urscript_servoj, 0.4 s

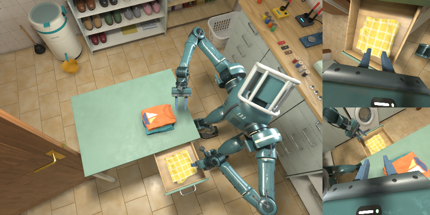R joints 126 65 -111 124 -54 46 -24, 401 -114 1051, 22 72 -66, 96 -28 2, 40. L joints 91 67 -105 138 -126 64 -6, 396 200 850, 46 -16 -87, -89 -12 -45, 30. Torso joints 316. Base. Camera 658 326 2184, -12 -38 -92, -96 29 0
servoj([2.1965, 1.1340, -1.9318, 2.1616, -0.9417, 0.8056, -0.4269]) # right
rq_move(162) # right
servoj([1.5807, 1.1731, -1.8344, 2.4047, -2.2055, 1.1090, -0.1022]) # left
rq_move(186) # left
set_torso([0.316])
set_base([0.000, 0.000, 0.0000])

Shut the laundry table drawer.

servoj([1.6130, 1.3681, -1.7966, 2.2476, -1.7930, 0.9230, -0.5326]) # left
